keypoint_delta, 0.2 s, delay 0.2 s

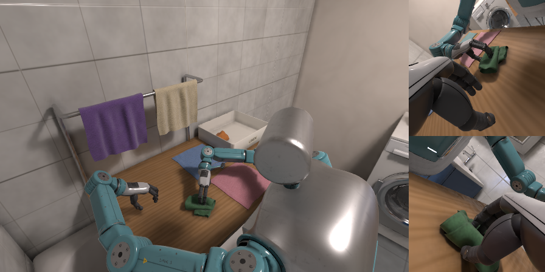R -11 737 653, -8 91 -42, -16 -42 -89, 31, tips 15 22 124, 21 69 126, 4 68 125. L -241 664 573, 17 98 10, -84 20 -50, 46, tips 15 -16 124, 21 -77 125, 4 -77 125. Base. Camera 762, -1 51 86, 100 1 0

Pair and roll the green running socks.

R500505498494488470502505512t500505500i500491499m500492500 L500500500496502498504500503t500500500i500499500m500500500
